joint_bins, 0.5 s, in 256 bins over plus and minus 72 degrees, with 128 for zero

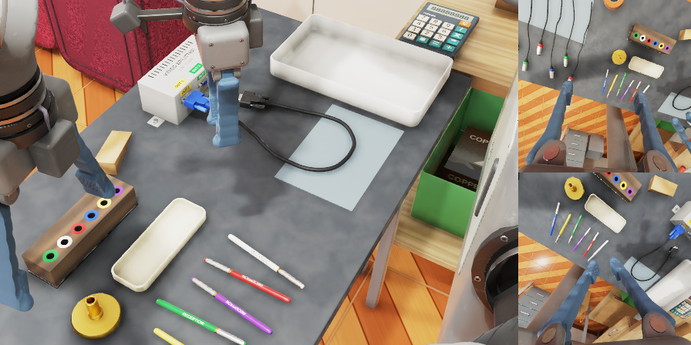R joints 86 26 -72 119 -135 135 6, 399 -58 244, 0 0 -100, 60 -80 0, 23. L joints 112 44 -98 113 -109 111 -147, 458 179 280, 0 0 -100, 2 -100 0, 124. Camera 140 432 757, 27 -62 -73, -92 -40 -1

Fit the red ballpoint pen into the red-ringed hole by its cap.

112 123 117 124 115 114 171 48 128 128 128 128 128 128 128 255
